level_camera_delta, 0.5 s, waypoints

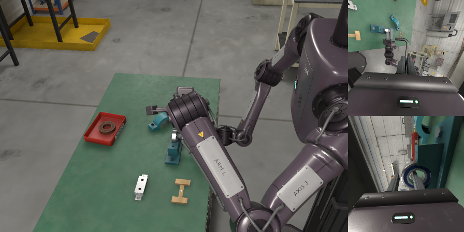R -31 986 1029, -99 0 17, 0 100 0, 36. L 10 637 780, 3 58 81, 7 -81 58, 6. Base. Camera 1076, -3 66 75, 100 4 0

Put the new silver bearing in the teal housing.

R520499497500500500500 L500500500500500500494 B500500500
